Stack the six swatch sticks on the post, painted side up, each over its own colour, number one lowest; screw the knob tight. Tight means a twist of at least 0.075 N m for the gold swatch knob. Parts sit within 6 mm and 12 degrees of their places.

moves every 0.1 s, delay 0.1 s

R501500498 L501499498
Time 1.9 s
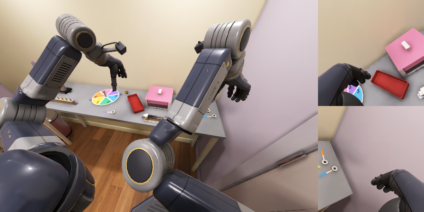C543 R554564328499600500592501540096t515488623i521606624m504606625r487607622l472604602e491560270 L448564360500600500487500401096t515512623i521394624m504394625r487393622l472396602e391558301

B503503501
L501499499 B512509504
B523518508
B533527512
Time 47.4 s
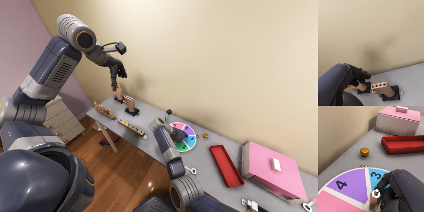C543 R531658349522587545590500456017t517524607i517568608m507545565r490542557l479541552e519616264 L448564360500600500487500401096t515512623i521394624m504394625r487393622l472396602e391558301

Rt500499500i500503500m500500501r500500501l500499501
Rm500499505r500500503l500498503
Rm500499507r500499504l501498503
Rt500501499r500500504l500499505
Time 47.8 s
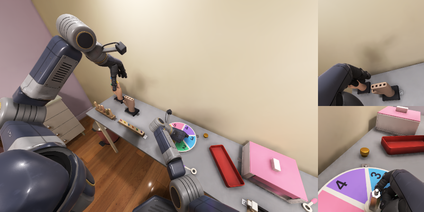C543 R531658349522587545590500456020t517522607i517571608m507544570r490542560l479540555e519616264 L448564360500600500487500401096t515512623i521394624m504394625r487393622l472396602e391558301

Ri500500499m499500504r499500503
Rr500500502
Rm500500502r500500502l500500502
R500497498t499497500i499503500
R499490493r500499501l501500501
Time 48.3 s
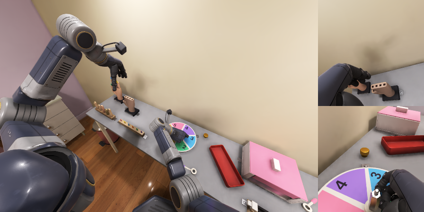C543 R531658349522587545590500456019t517523606i517571607m506544574r490542564l478539559e519616264 L448564360500600500487500401096t515512623i521394624m504394625r487393622l472396602e391558301

R501483486501501500500r500499501
R511480475501502500500
R521481465500502500500r500499501
R530485460500503500500
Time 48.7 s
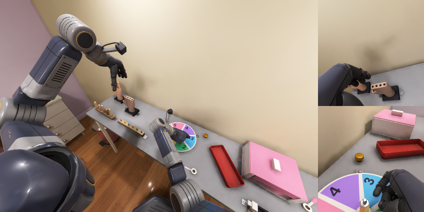C543 R533651341522586545589500455023t516520606i516574607m506544574r490541565l479539559e522622256 L448564360500600500487500401096t515512623i521394624m504394625r487393622l472396602e391558301

R535489460500504500500
R537493460500504500500e518517471
R537494461500504500500
R537494461500504499500
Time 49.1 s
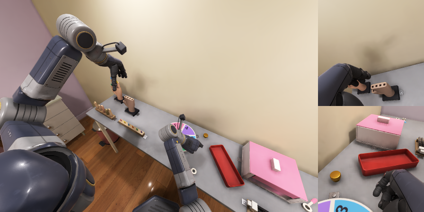C543 R548647324524587544587501451023t516520606i516574607m506544574r490540566l479539560e530630243 L448564360500600500487500401096t515512623i521394624m504394625r487393622l472396602e391558301

R538495460500505499500
R538495460500505500500
R538495461499504500500
R538495461499504500500
